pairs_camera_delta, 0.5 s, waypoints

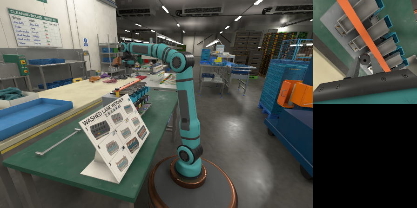R -243 -254 1299, -2 94 35, 81 22 -54, 30. Base. Camera 531, 2 -94 -34

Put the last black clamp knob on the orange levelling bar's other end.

position x=+79 y=-59 z=+151 rotation rx=+1.1 ry=-35.9 rz=-13.8 grip=-11 | base forward=+0 left=+0 turn_left=+0.0
